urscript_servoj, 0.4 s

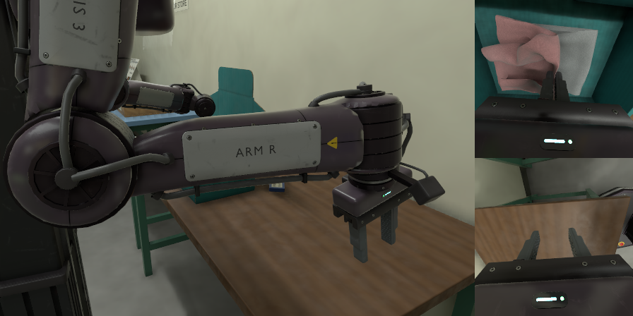R joints -15 6 6 110 -49 -77 -51, 401 -215 152, 24 4 -97, -96 -12 -24, 50. L joints -13 9 38 86 -48 -69 19, 317 462 59, 7 5 -100, -15 99 4, 3. Torso joints 944. Base. Camera 51 -548 446, 32 89 -33, 94 -34 0
servoj([-0.2640, 0.0961, 0.1027, 1.9163, -0.8576, -1.3431, -0.8891]) # right
rq_move(139) # right
servoj([-0.2347, 0.1603, 0.6631, 1.4956, -0.8319, -1.2041, 0.3392]) # left
rq_move(248) # left
set_torso([0.944])
set_base([0.000, 0.000, 0.0000])

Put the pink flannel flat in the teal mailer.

servoj([-0.1992, 0.2088, 0.6951, 1.3764, -0.8401, -1.1486, 0.2962]) # left
rq_move(252) # left
set_base([0.000, 0.000, 0.0001])
